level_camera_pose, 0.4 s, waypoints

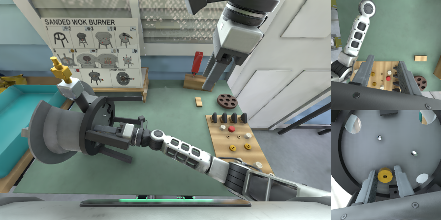R -236 361 188, -98 -18 9, -17 98 13, 32. L 108 171 236, -14 99 3, 22 0 98, 44. Base. Head 0 52. Camera 497, 0 79 61, 100 0 0
R441590297402482509483598513032 L527543309486599503522500598044 B500500500 E500500

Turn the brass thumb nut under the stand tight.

R441590297402481510499551586032 L527543309486599503523500597044 E501499
